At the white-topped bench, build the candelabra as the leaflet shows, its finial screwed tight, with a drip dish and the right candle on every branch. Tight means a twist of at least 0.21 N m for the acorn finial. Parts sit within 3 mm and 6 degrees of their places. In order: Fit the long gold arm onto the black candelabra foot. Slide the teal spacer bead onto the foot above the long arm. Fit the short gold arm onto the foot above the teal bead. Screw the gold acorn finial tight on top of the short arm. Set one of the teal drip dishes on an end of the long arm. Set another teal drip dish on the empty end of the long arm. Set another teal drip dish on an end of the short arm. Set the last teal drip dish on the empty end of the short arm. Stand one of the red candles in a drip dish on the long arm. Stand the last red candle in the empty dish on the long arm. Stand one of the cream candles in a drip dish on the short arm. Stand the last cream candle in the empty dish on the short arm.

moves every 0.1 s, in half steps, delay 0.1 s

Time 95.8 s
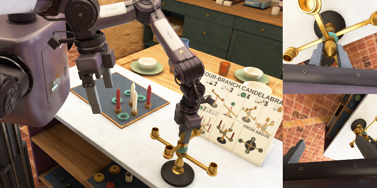C532 R483596398519598497513500599110e430524333 L550671452500600500514500401029e509566503

L499498499500598500500e502504496
L499498499500598500500e502504496
L499498499500598500500
L499498499500598500500e502502496
L499498499500600500500
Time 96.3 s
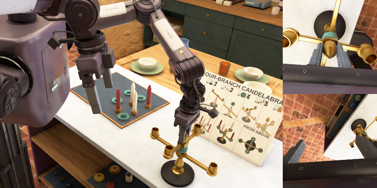C532 R483596398519598497513500599110e430524333 L550671452500600500428500431029e509566504

L499498499500600500500e502504496
L499498499500598500500e503510497
L499498499500598500500e502504496
L499498499500598500500e502502493
L499498499500598500500
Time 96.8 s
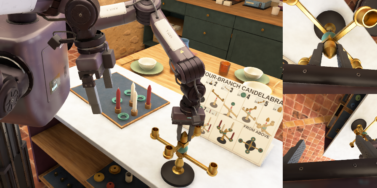C532 R483596398519598497513500599110e430524333 L550671452500600500402500519029e509566503

L497498497500598500500
L497498497500588500500
L497498497500572500500
L499498499500542500500
L497498500500516500500
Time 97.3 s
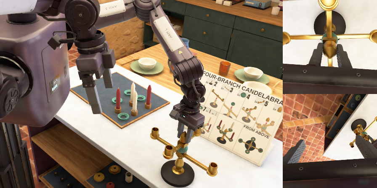C532 R483596398519598497513500599110e430524333 L550672452500600500439500579029e508561500

hold
hold
L497498497500498500512
hold
hold
L497498500
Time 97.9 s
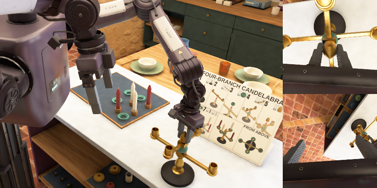C532 R483596398519598497513500599110e430524333 L550671451500600500440500580038e508561500

L497500503500498500500
L497500503500478500500
L499498501500450500500
L499498501500426500500
L499498501500410500500
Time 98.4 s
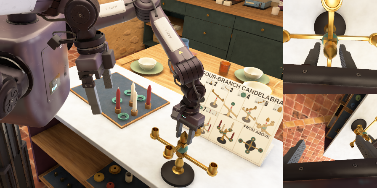C532 R483596398519598497513500599110e430524333 L550671451500600500421500561041e509564502

L497500503500404500500
L497498500500402500500
L497498500500402500500
L497500500500402500500
L499500501500402500500
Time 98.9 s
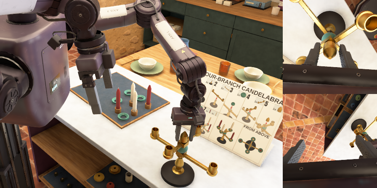C532 R483596398519598497513500599110e430524333 L550671451500600500404499473041e509572506

L499498501500402500500
L497498500501402499500
L497500500501402499500e501514501
L499498501500402500500e502504496
L497498500500402500500e502500493
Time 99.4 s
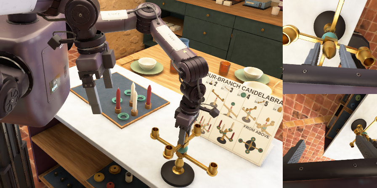C532 R483596398519598497513500599110e430524333 L550672451500600500466500406041e510576508

L497498500500402500500e502500493
L497498500500402500500e502502493
L499498501500402500500e502500493
L499500501500402500500e502500493
L499498501500402500500e502500493
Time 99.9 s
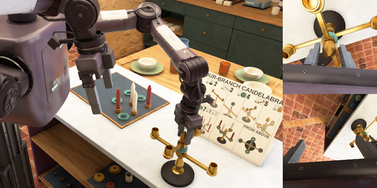C532 R483596398519598497513500599110e430524333 L550671451500600500549500413041e510576508

L496498501500402500500e502502493
L496498501501402499500e502502493
L497500503501400499500
L497500500500400500500e502502493
L497498500500402500500
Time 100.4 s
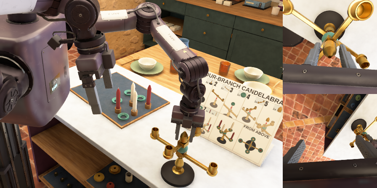C532 R483596398519598497513500599110e430524333 L550672452500600500600500500041e510576507

L499496499500402500500e502498493
L499500501500402500500e500496497
L499498501499402499500e500496497
L496498501500402500500
L499498501500414500500e502498493
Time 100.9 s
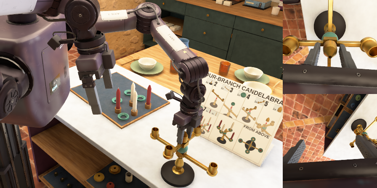C532 R483596398519598497513500599110e430524333 L550671451500600500558500581041e510576507

L497500500500430500500
L497498500500458500500
L497500503500484500500
hold
L497498500500500500460
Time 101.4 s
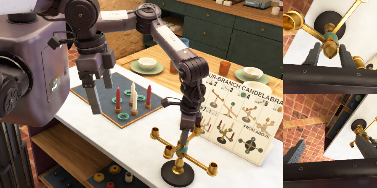C532 R483596398519598497513500599110e430524332 L551671452500600501518500598041e510576507

hold
hold
hold
hold
hold
L497498500500502500500
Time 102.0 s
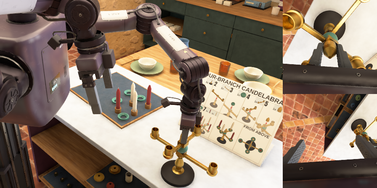C532 R483596398519598497513500599110e430524333 L550671452500600501518499598029e510576507

L497498500500524500500e500490494
L497498500499550499500
L497498500500574500500
L497498500499590501500e501480486
L497498500499596501500
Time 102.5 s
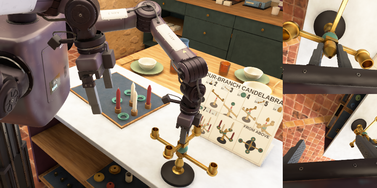C532 R483596398519598497513500599110e430524333 L550671452500600501558500581029e510572506

L497498500500598500500
L497498500500598500500e498474486
L497498500500598500500
L497498500500600500500e500494492
L497498500500600500500
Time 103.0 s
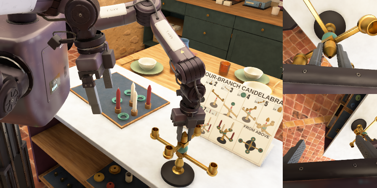C532 R483596398519598497513500599110e430524333 L550672452500600500600500500029e509567504

L497498500500598500500e502502496
L499498501500598500500
L500498500500598500500e502502496
L500498500500598500500e501506499
L500498500500598500500e502504496
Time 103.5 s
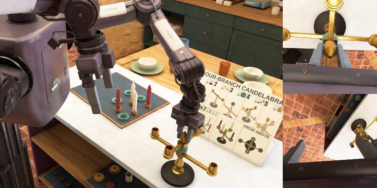C532 R483596398519598497513500599110e430524333 L550672452500600500557500418029e509566503

L499498499500598500500e502504496
L499498499500598500500e501506499
L499498499500600500500
L499498499500600500500e502502496
L499498499500598500500
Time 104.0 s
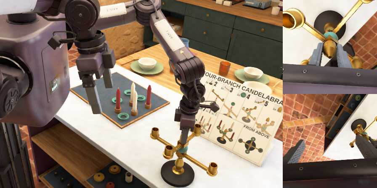C532 R483596398519598497513500599110e430524333 L550672452500600500475500403029e509566503

L499498499500598500500e502502493
L499498499500600500500
L499498499499600501500e501506499
L499498499499598501500e503510500
L499498499499598501500e502504496
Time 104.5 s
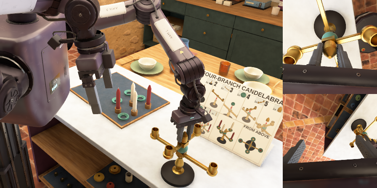C532 R483596398519598497513500599110e430524333 L550672452500600500404500474029e509566503

L499498499499598501500e502504496
L499498499500598500500
L497498497500598500500
L497498497500588500500
L497498497499570501500
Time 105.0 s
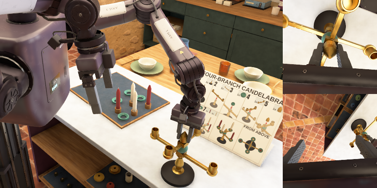C532 R483596398519598497513500599110e430524333 L550672452500600500422500562029e509563501

L497498497499544501500
L497498500500516500500
hold
hold
L497498500500500500512
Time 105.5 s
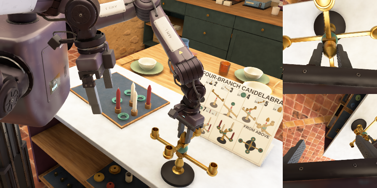C532 R483596398519598497513500599110e430524333 L550672452500600500441500581029e508562500

hold
hold
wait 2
L497498500
L497500500500498500500
L499500501500478500500
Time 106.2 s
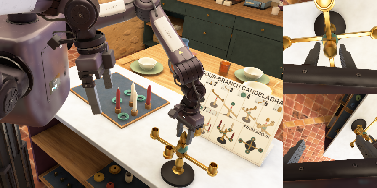C532 R483596398519598497513500599110e430524333 L550672451500600500441500581041e508562500

L499498501500450500500
L499498501500426500500
L497500503500410500500
L497500503500404500500
L497498500501402499500
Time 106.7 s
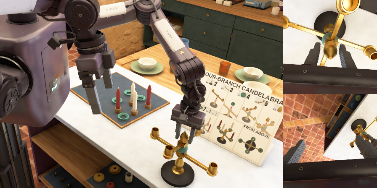C532 R483596398519598497513500599110e430524333 L550672451499600500408499539041e509566503

L497498500501402499500
L497498500500402500500
L499500501500402500500
L499500501500402500500
L497498500499400499500
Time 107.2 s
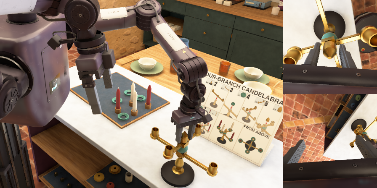C532 R483596398519598497513500599110e430524333 L550672452500600500420500440041e510575507

L497498500500400500500e501510499
L499498501500402500500e502502493
L499498499501402499500e502504496
L496500501500402500500e502502493
L497498500500402500500e502500493
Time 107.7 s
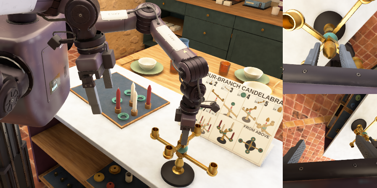C532 R483596398519598497513500599110e430524333 L550672451500600500503500400041e510576508

L499498501500402500500e502500493
L497500500500402500500e502502493
L497498500500402500500e500498497
L497498503500402500500e502502493
L497498503500402500500e502504496
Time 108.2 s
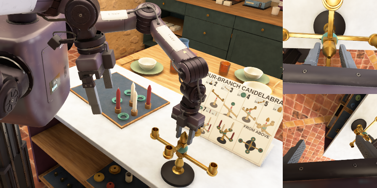C532 R483596398519598497513500599110e430524333 L550672451500600500583500445041e510576508

L499500501500402500500e502504496
L497500500500402500500e502500493
L497498500500400500500e502498490
L497498500500400500500e502502493
L497498500500402500500e502502493
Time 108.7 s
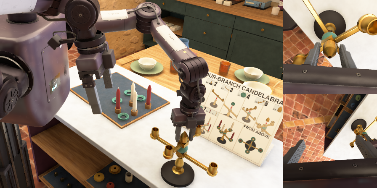C532 R483596398519598497513500599110e430524333 L550672451500600500593500537041e510576507

L497498503500402500500e502502493
L497498503500402500500
L499498501500414500500e502502493
L497500500500430500500
L497498500500458500500e502500493
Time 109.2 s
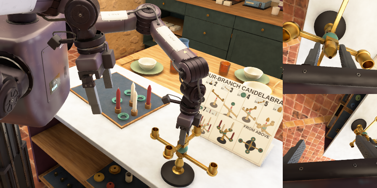C532 R483596398519598497513500599110e430524333 L551672452500600500531500595041e510576507

L497498500500484500500
hold
L499500501500500500460
L497500503
hold
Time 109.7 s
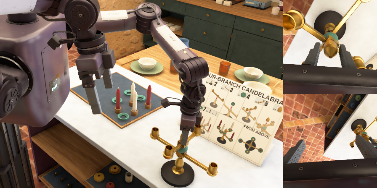C532 R483596398519598497513500599110e430524333 L551672451500600501518500598041e510576507

hold
hold
hold
L497498500499502499500
L497498500499524499500
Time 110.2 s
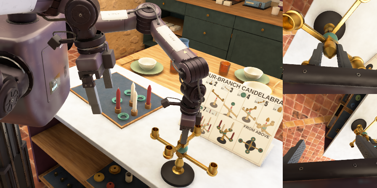C532 R483596398519598497513500599110e430524333 L550672452500600501518499598029e510576507

L497498500500550500500
L497498500500572500500
L497498500500590500500e501478486
L497498500500596500500
L497498500500598500500
